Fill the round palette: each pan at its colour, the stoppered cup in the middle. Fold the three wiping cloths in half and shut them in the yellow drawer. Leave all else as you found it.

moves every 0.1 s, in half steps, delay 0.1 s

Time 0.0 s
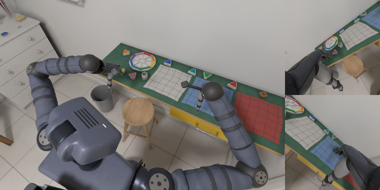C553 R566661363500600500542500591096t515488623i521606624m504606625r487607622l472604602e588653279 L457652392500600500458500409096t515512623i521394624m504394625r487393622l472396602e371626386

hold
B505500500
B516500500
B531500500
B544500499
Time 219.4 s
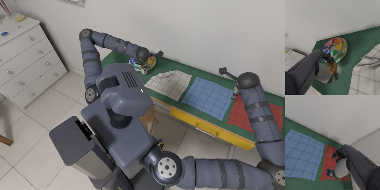C553 R609660367500600500574500567026t515519625i515575626m507544574r490540566l479539560e597639274 L495680445500600500513500401034t515480624i524431625m506430625r490458556l478459552e422619440

L493496567500526500500
L495498568501526498500
L494498565503524499500
L494500565502524501500e469540500
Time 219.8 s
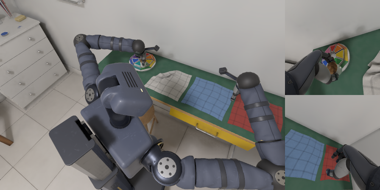C553 R609660367500600500574500567026t515519625i515575626m507544574r490540566l479539560e597639274 L494679459501600499494499400034t515479624i524431625m506430625r490457556l478459551e412626439

L494500565500524500500e474542500
L492500566501524498500
L492498566501524498500
L494496565501524498500
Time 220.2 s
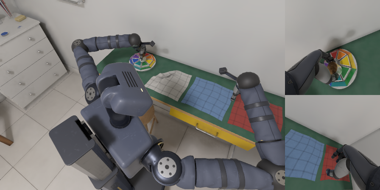C553 R609660367500600499574500567026t515519625i515575626m507544574r490540566l479539560e597639274 L492679473500600500476500403034t515479624i524431625m506430625r490457556l478459551e406634439

L494498565503524499500
L495504561503522499500
L496518540500514500500
L498530518500508500500
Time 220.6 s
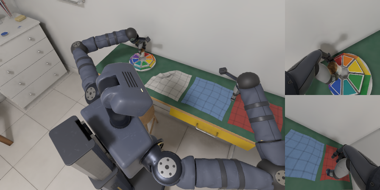C553 R609660367500600499574500567026t515519625i515575626m507544574r490540566l479539560e597639274 L491679487500600500460500408034t515479624i524431625m506430625r490457556l478459551e404636439

L500530504
L500520500
hold
hold
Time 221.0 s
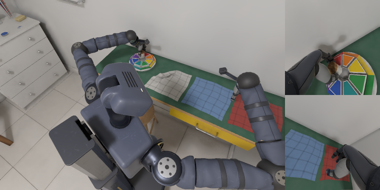C553 R609660367500600499574500567026t515519625i515575626m507544574r490540566l479539560e597639274 L491685488500600500458500409034t515480624i524431625m506430625r490457556l478459551e404638439

hold
L502500494
L500500488
L501498484
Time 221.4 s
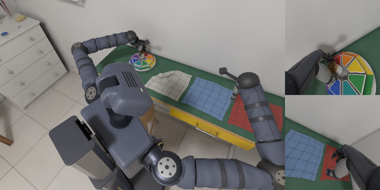C553 R609660367500600499574500567026t515519625i515575626m507544574r490540566l479539560e597639274 L491685487500600500458500409034t515480624i524431625m506430625r490457556l478459551e404638439

L503496481
L503500481
L502506485
L501512491
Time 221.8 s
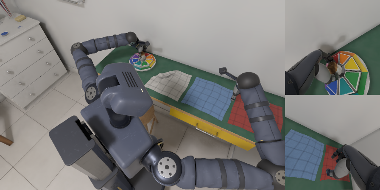C553 R609660367500600499574500567026t515519625i515575626m507544574r490540566l479539560e597639274 L492685483500600500458500409034t515480624i524431625m506430625r490457556l478459551e403638438

L499514497
L500512500
L500508500t502487497
L500504500
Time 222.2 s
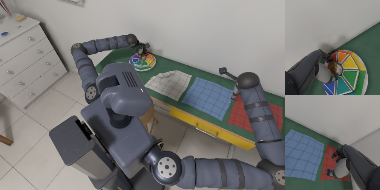C553 R609660367500600499574500567026t515519625i515575626m507544574r490540566l479539560e597639274 L492687483500600500458500409034t515480624i524431625m506430625r490457556l478459551e403639438

hold
hold
L500500500
L502502501
L502504501
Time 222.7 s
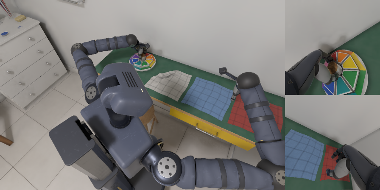C553 R609660367500600499574500567026t515519625i515575626m507544574r490540566l479539560e597639274 L492688483500600500458500409034t516479624i524431625m506431625r490457556l478459551e403639439

L500506500
L498506499
L498504499
L500502500t500487498
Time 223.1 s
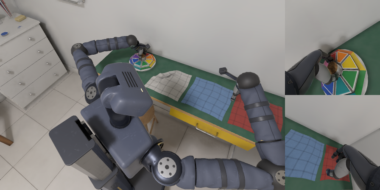C553 R609660367500600499574500567026t515519625i515575626m507544574r490540566l479539560e597639274 L492689483500600500458500409034t516479624i524431625m506431625r490457556l478459551e403639439

L500502500
hold
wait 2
Lt500493499i500504499m500503499
Lt500500499i500501500m500501500
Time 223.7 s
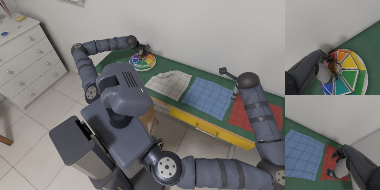C553 R609660367500600499574500567026t515519625i515575626m507544574r490540566l479539560e597639274 L492690483500600500458500409034t516480624i524431625m506431625r490457556l478459551e403640439

Lt500501500i500498500m500498500
Lt500502500i500497500m500497500
Lt500503500i500496500m500496500
Lt500507500i500491500m500492500r500501502l500501502
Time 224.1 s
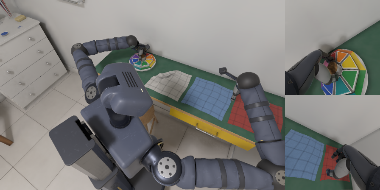C553 R609660367500600499574500567026t515519625i515575626m507544574r490540566l479539560e597639274 L492690483500600500458500409038t515482624i524429625m506429625r490457556l478459551e403640439

Lt500511500i500486500m500487500r500504503l500501504
Lt500508500m500489500r500501505l500501503
Lr500501503l501502503
Lr500499505l501502503
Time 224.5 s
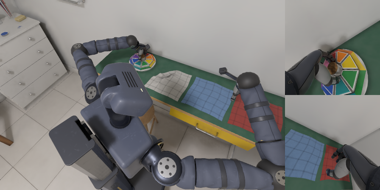C553 R609660367500600499574500567026t515519625i515575626m507544574r490540566l479539560e597639274 L492690483500600500458500409061t515492624i524416626m506416625r490459559l478460555e403640439

Ll501501503
Lr500499503
Lr500500502l500500502
hold
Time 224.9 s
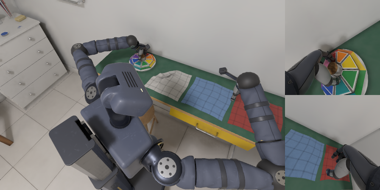C553 R609660367500600499574500567026t515519625i515575626m507544574r490540566l479539560e597639274 L492690483500600500458500409064t515493624i524414625m506414625r490459565l479462559e403640439

Lr500501501
Lr500501501l500499500
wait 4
L500492500
L500482500
L500468500e501486498
L502460497
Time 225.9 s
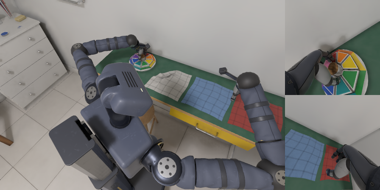C553 R609660367500600499574500567026t515519625i515575626m507544574r490540566l479539560e597639274 L492688483500600500458500409064t515493624i524414625m506414625r490460566l478461559e403639439

L505458489500504500500
L508462479500508500500
L514468474500510500500
L515474472500512500500
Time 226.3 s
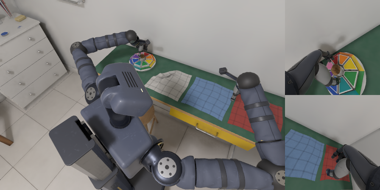C553 R609660367500600499574500567026t515519625i515575626m507544574r490540566l479539560e597639274 L493680481500600500457500410064t515493624i524414625m506414625r490460566l478461559e403637438

L513480475500510500500
L509486482500506500500
L504494490500504500500
hold
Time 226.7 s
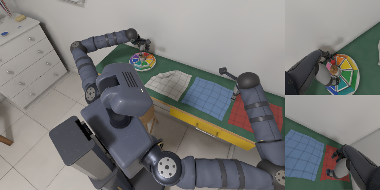C553 R609660367500600499574500567026t515519625i515575626m507544574r490540566l479539560e597639274 L496675475500600500450500413064t515493624i524414625m506414625r490460566l478461559e404636438

hold
L511500490498494499500
L523500479497488501500
L539500465496480502500
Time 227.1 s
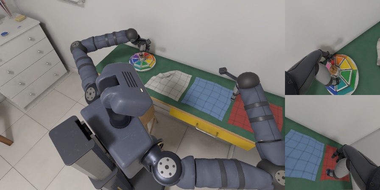C553 R609660367500600499574500567026t515519625i515575626m507544574r490540566l479539560e597639274 L496675474501600500450500413064t515493624i524414625m506414625r490460566l478461559e404635439

L551500457496474502500e564454515
L557500451493470503500e577448513
L556500448493468503500e583454510
L556506448493468503500e586460507
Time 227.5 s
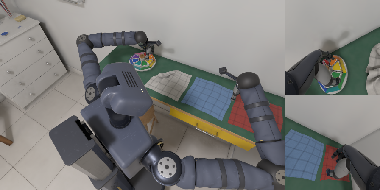C553 R609660367500600499574500567026t515519625i515575626m507544574r490540566l479539560e597639274 L506675466500600496467496406064t515493624i524414625m506414625r490460566l478461559e417627441

L555512450494468501500
L555516450493468500500
L554520452491468499500
L553524453491466499500
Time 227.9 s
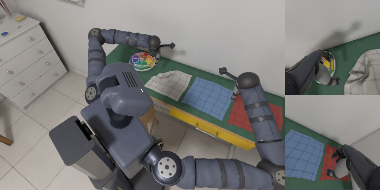C553 R609660367500600499574500567026t515519625i515575626m507544574r490540566l479539560e597639274 L518677454500600491491491401064t515493624i524414625m506414625r490460566l478461559e436620443

L552528452491466499500e587490489
L552530452491468499500
L547534456493470500500
L533544471496478500500
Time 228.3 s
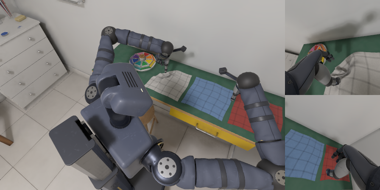C553 R609660367500600499574500567026t515519625i515575626m507544574r490540566l479539560e597639274 L530683444503599485516485402064t515493624i524414625m506414625r490460566l478461559e454618441

L517552485496490500500
L506546494498496499500
L500530500
L498514499
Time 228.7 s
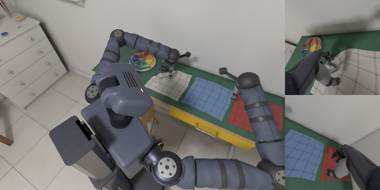C553 R609660367500600499574500567026t515519625i515575626m507544574r490540566l479539560e597639274 L535693440505598483526482405064t515493624i524414625m506414625r490460566l478461559e463622440

hold
hold
hold
L500502500
L500506500
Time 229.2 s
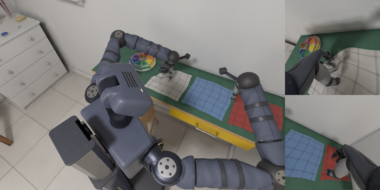C553 R609660367500600499574500567026t515519625i515575626m507544574r490540566l479539560e597639274 L535695439505598483526483405064t515493624i524414625m506414625r490460566l478461559e463623441

L499510502
L499508502
L499506502e501496498
L500506500
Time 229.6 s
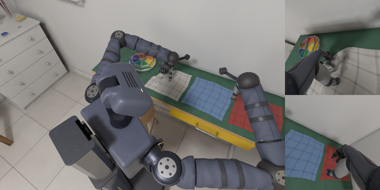C553 R609660367500600499574500567026t515519625i515575626m507544574r490540566l479539560e597639274 L535697440505598483526483405064t515493624i524414625m506414625r490460566l478461559e463624441

Li500499500
Lm500499500
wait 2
L497504505497508501500
L493504512497514501500i500498500
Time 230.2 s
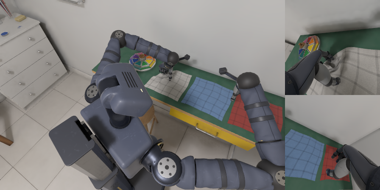C553 R609660367500600500574500567026t515519625i515575626m507544574r490540566l479539560e597639274 L535697440505599484526483405064t515493624i524414625m506414625r490460566l478461559e463623441

L491504518500520500500m500498501
L489504521500524500500
L488504523500526500500i500496500m501497501
L487504525500526500500i500495500
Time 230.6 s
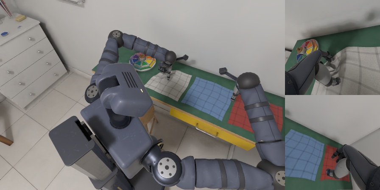C553 R609660367500600500574500567026t515519625i515575626m507544574r490540566l479539560e597639274 L533697442503599483513483402062t515493624i524416625m506416625r490460566l478461559e459624442

L488504523500526500500
L489504524499526502500m500496500
L491504525499526502500i500496500m500495500
L491504525498524499500i500496500e471504505
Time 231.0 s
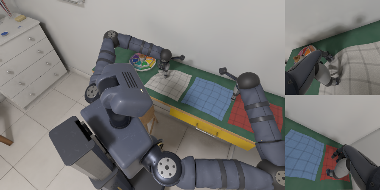C553 R609660367500600500574500567026t515519625i515575626m507544574r490540566l479539560e597639274 L531697446500599483496483402063t515493624i523415625m507415625r490460566l478461559e452625444

L492504523498524499500e472502503
L494504525500526500500
L493504526500526500500i500496499m499497500
L495504527500526500500
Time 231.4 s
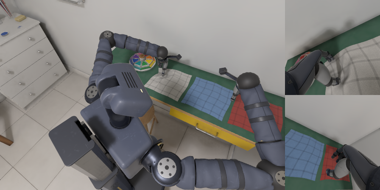C553 R609660367500600500574500567026t515519625i515575626m507544574r490540566l479539560e597639274 L530697451496599483475483405064t515493624i523414626m507413625r490460566l478461559e446626445

L496504526500526500500i501496500m499497501
L495504523500524500500
L497504519500518500500m500497501
L498504515499512502500i500498500
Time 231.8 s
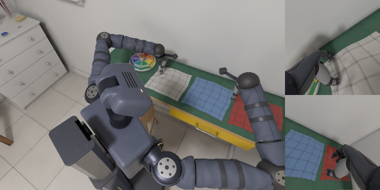C553 R609660367500600500574500567026t515519625i515575626m507544574r490540566l479539560e597639274 L529697456494599484459483410065t515493624i524412625m506413625r490460566l478461559e441628445

L499504509499506502500i500499500
L500506504500502500500
Li499499500
Li499499500
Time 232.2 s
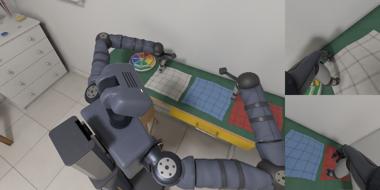C553 R609660367500600500574500567026t515519625i515575626m507544574r490540566l479539560e597639274 L528697458493599485452483414065t515493624i524412625m506414625r490460566l478461559e440629446

L498504503i499500500
L497498501503504499500
L497488501507506497500m501497500
L498478499510508495500i500501500
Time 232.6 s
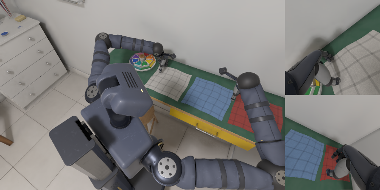C553 R609660367500600499574500567026t515519625i515575626m507544574r490540566l479539560e597639274 L528696458493599487451485414066t515493624i523413625m506412626r490460566l478461559e440629446

L499472497513510491500m500502500
L499476497511510493500
L498482499509508494500m500502500e485492498
L500490500
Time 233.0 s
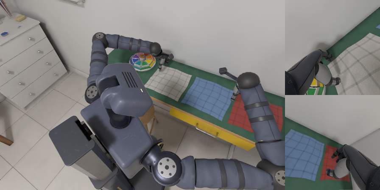C553 R609660367500600500574500567026t515519625i515575626m507544574r490540566l479539560e597639274 L528691458497600496445495417065t515493624i523413625m506413626r490460566l478461559e436628445

L498496499501502498500
hold
L500500500
hold
R500492500e500490500 L500492500e503490499
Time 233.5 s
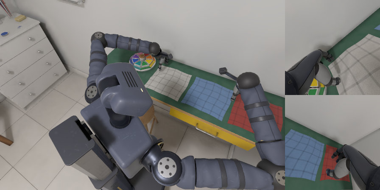C553 R609660367500600499574500567026t515519625i515575626m507544574r490540566l479539560e597639274 L528690458499600497443497418065t515493624i523413625m507413626r490460566l478461559e434627445

R500478500e500476500 L500478500e501476498
R498462499e500464500 L500462500e500466500
R498452499e499456502 L498452499e500458500
R500446500e501452503 L500446500e500454500
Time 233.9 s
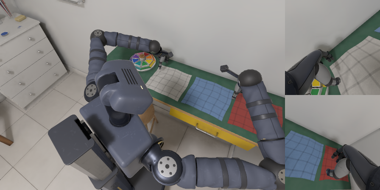C553 R609656367500600499574500567026t515519625i515575626m507544574r490540566l479539560e597634274 L528686458499600497443497418065t515493624i523413625m507413626r490460566l478461559e434623445

R500450500e499454502 L500450500e500454500
R500456500e500456500 L500458500e500456500
R500458500e500458500 L500460500e500458500
R500458500e500458500 L498458499e500458500
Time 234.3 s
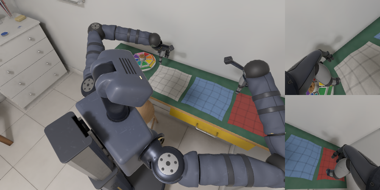C553 R609646367500600499574500567026t515519625i515575626m507544574r490540566l479539560e597624275 L528676458499600497443497418065t515493624i523413625m507413626r490460566l478461559e434613445

R500458500e500458500 L498458499e500458500
R500458500e500458500 L500458500e502458501
R500464500e501460498 L500464500e502458501
R500476500e500468496 L500476500e502466501
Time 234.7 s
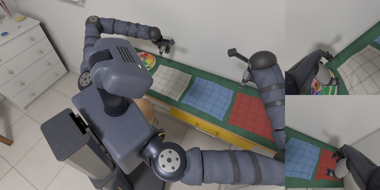C553 R609636367500600499574500567026t515519625i515575626m507544574r490540566l479539560e597615275 L528666458499600497443497418065t515493624i523413625m507413626r490460566l478461559e434604445

hold
hold
hold
hold
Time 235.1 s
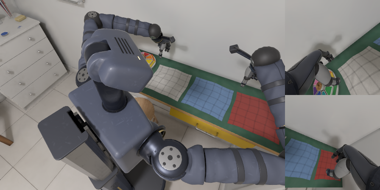C553 R609633367500600500574500567026t515519625i515575626m507544574r490540566l479539560e597611274 L528663458499600497443496418065t515493624i523413625m507413626r490460566l478461559e434600445

hold
B498500500
B488500500
B472500501
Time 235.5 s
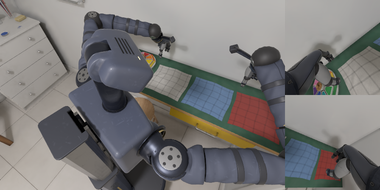C553 R609633367500600499574500567026t515519625i515575626m507544574r490540566l479539560e597611274 L528663458499600497443497418065t515493624i523413625m507413626r490460566l478461559e434600445

B458500501
B453500501
B456500500
B467500500
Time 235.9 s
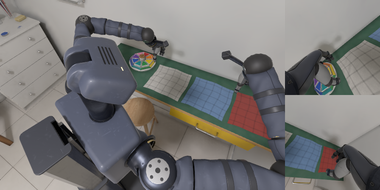C553 R600634359500600499574501567026t515519625i515575626m507544574r490540566l479539560e585611264 L519664450498600496443496418065t515493624i523413625m507413626r490460566l478461559e422600434

B483500500
hold
hold
hold
